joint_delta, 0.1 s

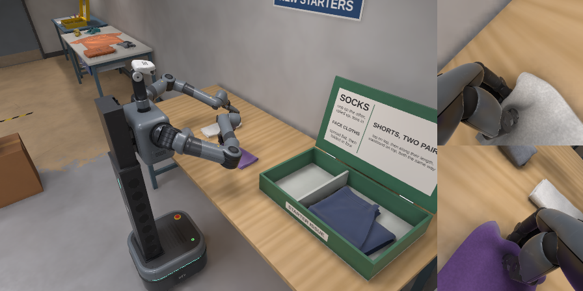R joints 52 51 -57 115 84 -70 -29, 478 -44 19, 1 -17 -99, -10 98 -17, 2, tips 18 44 119, 25 62 124, 6 64 124, -14 58 121. L joints 82 56 -96 89 69 -48 60, 681 176 17, -16 1 -99, -99 4 16, 2, tips 18 -43 119, 25 -62 124, 6 -62 124, -14 -59 121. Torso joints 570. Base. Camera -311 -1376 1076, 40 72 -56, 85 -52 -6

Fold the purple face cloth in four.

R501498498496501498498498t504526486i498477490m500486495r500498499 L498495499495504499496498t504473485i498523491m500513495r500503500 B500500500
